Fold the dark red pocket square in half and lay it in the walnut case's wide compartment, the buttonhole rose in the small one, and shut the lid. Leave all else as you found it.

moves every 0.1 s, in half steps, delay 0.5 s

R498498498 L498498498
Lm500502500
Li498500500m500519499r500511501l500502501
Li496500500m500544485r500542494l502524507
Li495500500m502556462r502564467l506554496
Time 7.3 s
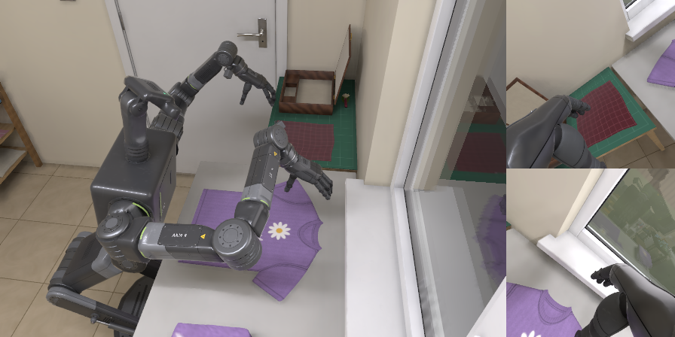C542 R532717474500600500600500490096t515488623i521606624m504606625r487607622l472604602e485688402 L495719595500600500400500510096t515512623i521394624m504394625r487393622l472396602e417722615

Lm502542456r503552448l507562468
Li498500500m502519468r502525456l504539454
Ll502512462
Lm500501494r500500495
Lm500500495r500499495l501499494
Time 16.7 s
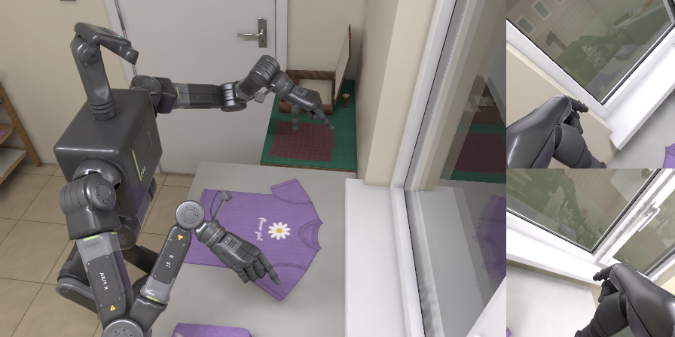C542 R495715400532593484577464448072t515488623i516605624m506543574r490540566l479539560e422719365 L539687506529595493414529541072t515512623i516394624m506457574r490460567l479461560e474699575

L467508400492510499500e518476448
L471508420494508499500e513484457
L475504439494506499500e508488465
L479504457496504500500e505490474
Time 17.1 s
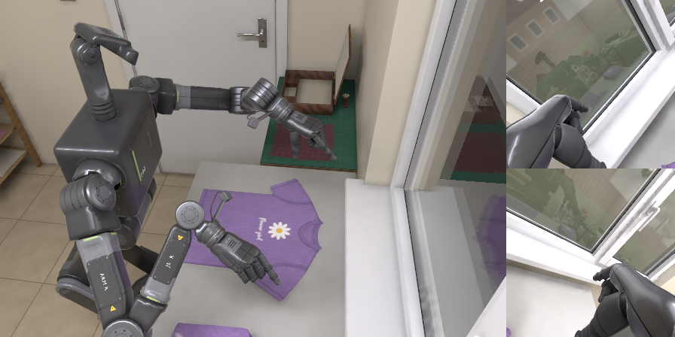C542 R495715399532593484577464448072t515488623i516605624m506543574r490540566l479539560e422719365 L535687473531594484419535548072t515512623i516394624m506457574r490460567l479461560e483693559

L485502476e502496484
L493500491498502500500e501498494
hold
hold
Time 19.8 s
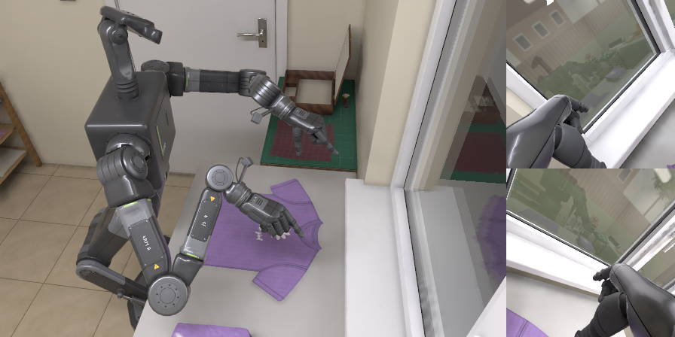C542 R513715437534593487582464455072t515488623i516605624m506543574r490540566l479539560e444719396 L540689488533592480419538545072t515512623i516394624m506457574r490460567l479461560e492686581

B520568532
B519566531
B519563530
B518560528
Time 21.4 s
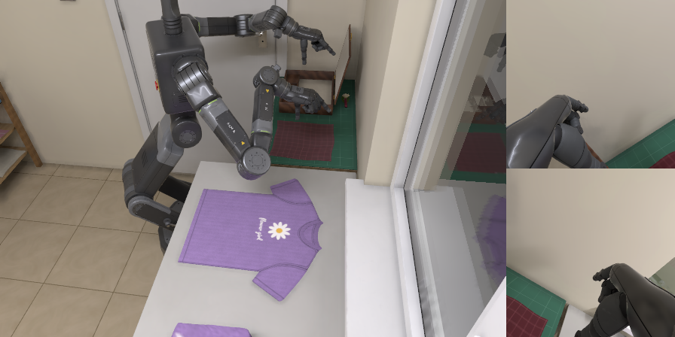C542 R546715569536593498592464482072t515488623i516605624m506543574r490540566l479539560e492719508 L556689626537592490409539518072t515512623i516394624m506457574r490460567l479461560e482686699

hold
hold
hold
hold
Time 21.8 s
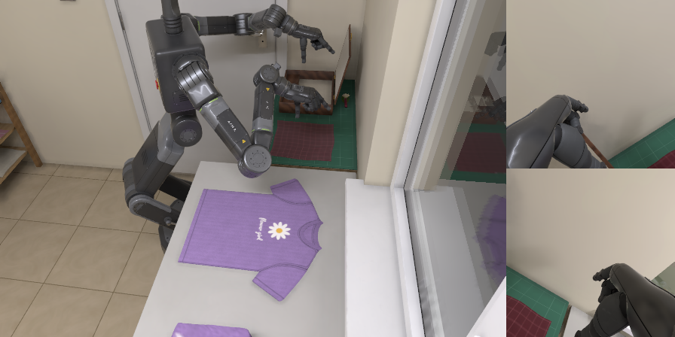C542 R546715571536593498592464483072t515488623i516605624m506543574r490540566l479539560e493719509 L556689627537592491409538517072t515512623i516394624m506457574r490460567l479461560e482686701

R496514504500500504500t500503501i500498501 L496530502500500504500t500497501i500502501
R493532507501500508500t500508501i500492501 L494564501501500508500t500492501i500508501
R493548511503500510500i500492502 L492592501503500512500i500508502
R491554511503500512500t500514503i500486503m500500499r500500499l500500499 L492602501502500514500t500486503i500514503m500500499r500500498l500500499
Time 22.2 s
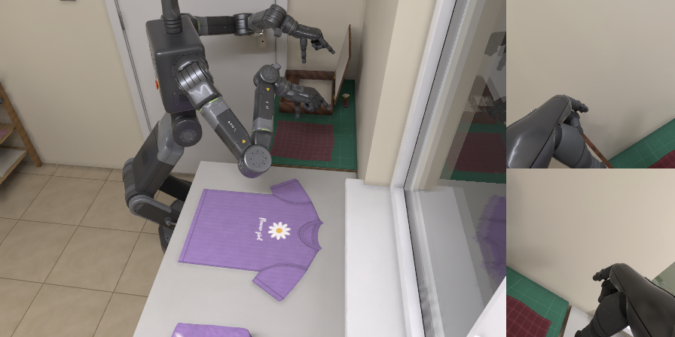C542 R546715571536593498592464483072t515488623i516605624m506543574r490540566l479539560e493719510 L556689627537592491409538517072t515512623i516394624m506457574r490460567l479461560e482686701

R491556511501500512500t500502500i500497500m501500500r500500499l501500500 L492608501502500514500t500498500i500503500m500500501r500500499l501500500e484544500
R491556511501502512500t500504500i500497500 L492610501502500514500t500496500i500503500m500500501e482542500
R491556509503502512500t500519500i500483500m500500498r500500498l500500499 L492608501502500514500t500481500i500517500m500500498r500500498l500500499e482542496
R491558511502500514500t499498499i499501499m499500500r500500501l500500501 L492610501502500514500t499502499i499499499m500500499r500500501l500500501e483544492
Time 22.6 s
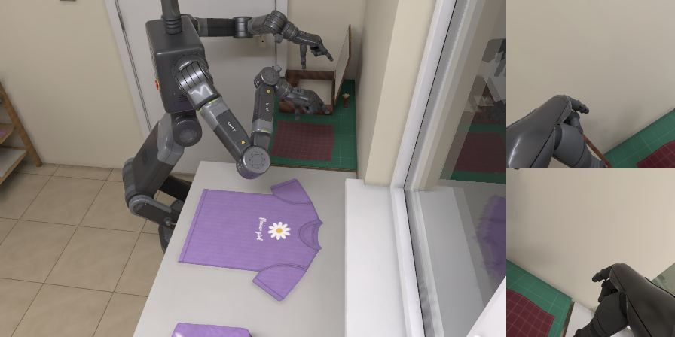C542 R546720571533595499593468482064t515493624i516600625m506543574r490540566l479539560e491721510 L555698627534594491408535518064t515507624i516400625m506457574r490460567l479461560e481690701

R491564511502500514500t500503500i500497500r500500501l500499500 L490608501502500514500t500497500i500503500r500500501l500500501e485540490
R491568511502500514500t500490499i500511499l500500501 L488604499502500516500t500510499i500489499m500500501
R489576511502500516500m500500501 L488604499502500518500m500500501
R487582511502500518500i500505499e480514502 L486600496502500518500i500495499
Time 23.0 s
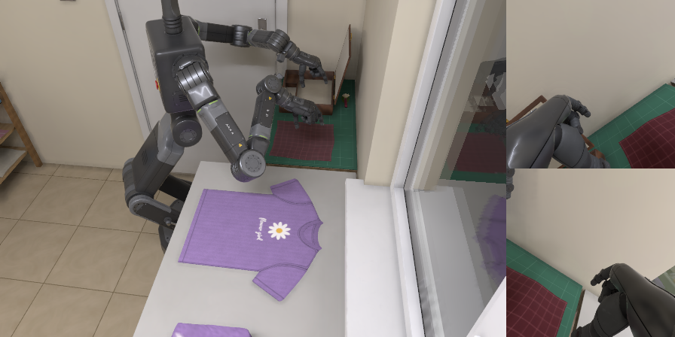C542 R544732573524597500595477481053t515500625i516593626m507543574r490540566l479539559e487724510 L554721627523597493405524518053t515500625i516407626m506457575r490460566l479461559e478699700

R487578511502500518500 L486588496502500518500
R491562509502500514500 L488568497502500514500
R493538505503500508500 L492538499501500508500
hold
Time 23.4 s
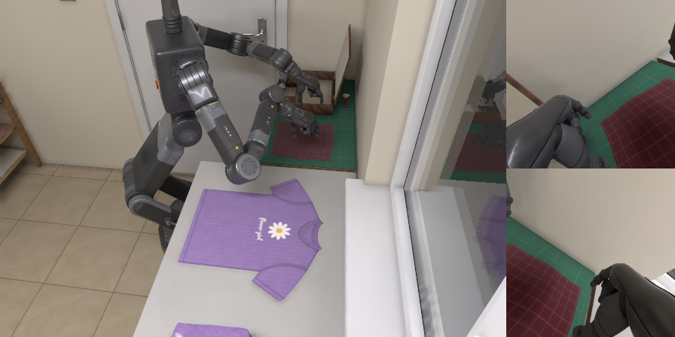C542 R542747576513599502597488481050t515503625i515591626m506543574r490540566l478539560e483728511 L551745627511599495402512519050t515497625i515409626m506457574r490460566l479461560e475707698

R498498502500500500500 L498496502
hold
hold
Le491518491
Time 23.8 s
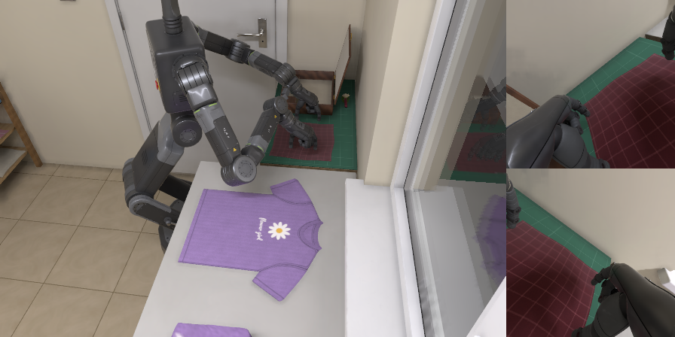C542 R539762577501600503598500481054t515500625i515594625m506543574r490540566l478539560e479731512 L549762626499600497402500519054t515500625i515406625m506457574r490460566l479461560e473713693

Le480538478
Le473550469
Le472552463
R498498500 Le470550458
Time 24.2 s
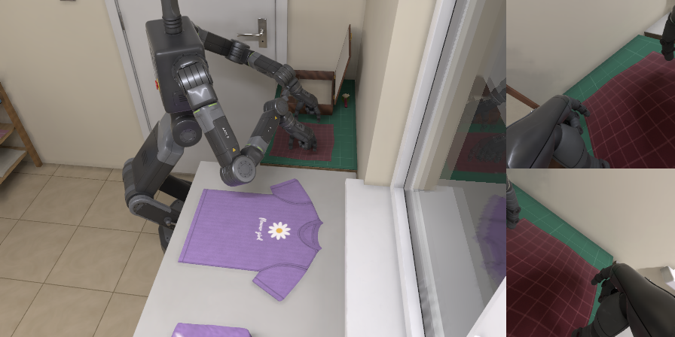C542 R539763578500600504598500481054t515500625i515594625m506543574r490540566l478539560e478731512 L548763626499600496402500519054t515500625i515406625m506457574r490460566l479461560e473714693

Le473544455
Le473540453
R498498502
Le494510485
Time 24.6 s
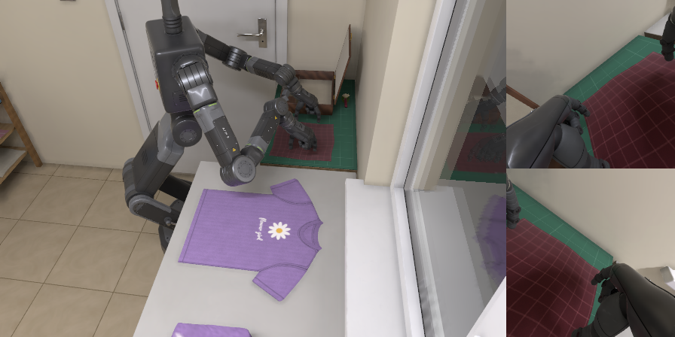C542 R539763577500600504598500481054t515500625i515594625m506543574r490540566l478539560e478731512 L549762626499600496402500519054t515500625i515406625m506457574r490460566l479461560e470720689

hold
hold
hold
R500504502 L500506502
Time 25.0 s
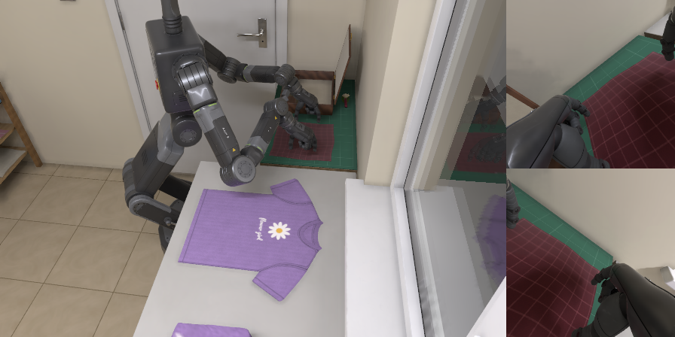C542 R539763577500600504598500481054t515500625i515594625m506543574r490540566l478539560e478731512 L548763626499600496402500519054t515500625i515406625m506457574r490460566l479461560e464730680

R500514502 L500516502500502500500
R498524502 L498524502
R498526504 L498526502
R498518504 L500520502
R500510502 L500512502
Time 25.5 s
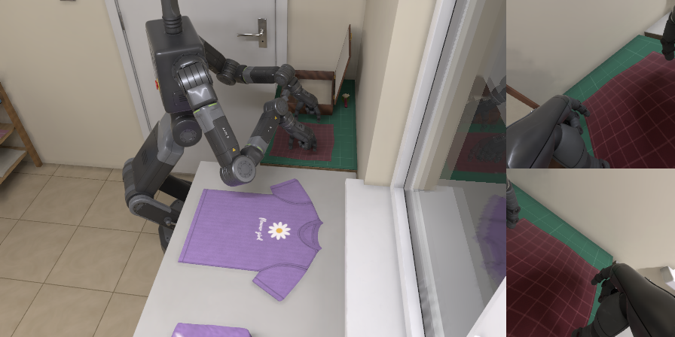C542 R539763577500600504598500481054t515500625i515594625m506543574r490540566l478539560e478731512 L548763626499600496402500519054t515500625i515406625m506457574r490460566l479461560e463731678

R500506500 L500506502
R498506502 L498506502
R498506502 L498506500
R498506502 L498508502
